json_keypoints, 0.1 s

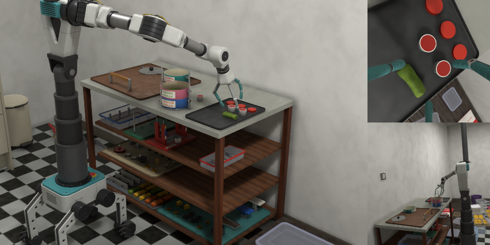R 470 -713 71, 39 -4 -92, 38 -91 20, 98, tips 0 -55 200, 48 28 199, -48 28 200. Base. Camera -1514 -2126 995, 69 61 -39, 66 -75 0
{"arm": {"points": [422.9, -709.0, 181.6, 447.5, -660.1, 59.7, 491.7, -766.6, 82.6], "thumb": [0.0, -55.3, 199.6], "index": [47.8, 27.6, 199.4], "middle": [-47.6, 27.8, 199.6]}, "base": [0.0, 0.0, 0.000]}

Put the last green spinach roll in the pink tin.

{"arm": {"points": [421.5, -709.0, 150.8, 446.1, -660.0, 28.8, 490.5, -766.9, 51.9], "thumb": [0.0, -55.5, 199.6], "index": [47.9, 28.0, 199.4], "middle": [-47.9, 27.9, 199.6]}, "base": [0.0, -0.1, 0.000]}
